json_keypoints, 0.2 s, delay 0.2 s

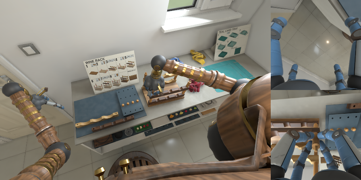R 521 -283 200, -1 0 -100, 74 67 0, 21, tips 0 -20 178, 20 0 177, 0 20 178, -20 0 177. L 638 479 125, 0 0 -100, 0 -100 0, 195, tips 0 110 179, 110 0 179, 0 -110 179, -110 0 179. Base. Head -18 56. Camera 105 -22 941, 53 -17 -83, -30 -95 0
{"right": {"points": [522.2, -283.4, 319.9, 506.3, -296.6, 199.9, 536.2, -269.4, 199.8], "thumb": [0.0, -20.0, 177.9], "index": [20.2, -0.4, 177.0], "middle": [0.0, 20.1, 178.5], "ring": [-19.9, -0.3, 177.2]}, "left": {"points": [638.5, 479.2, 244.6, 638.2, 371.6, 124.5, 638.3, 587.0, 124.7], "thumb": [0.0, 109.8, 178.8], "index": [109.7, 0.0, 178.9], "middle": [0.0, -109.7, 178.8], "ring": [-109.8, 0.0, 178.8]}, "base": [0.0, 0.0, 0.000], "head": [-0.307, 0.979]}

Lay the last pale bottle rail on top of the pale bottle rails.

{"right": {"points": [521.6, -283.2, 336.5, 502.1, -300.0, 216.6, 539.4, -265.9, 216.4], "thumb": [0.0, -25.4, 178.9], "index": [24.6, -0.4, 179.0], "middle": [0.0, 25.6, 178.0], "ring": [-25.3, -0.3, 177.8]}, "left": {"points": [638.0, 479.3, 244.7, 637.8, 371.7, 124.7, 637.9, 587.1, 124.8]}, "base": [-0.1, 0.0, 0.000]}
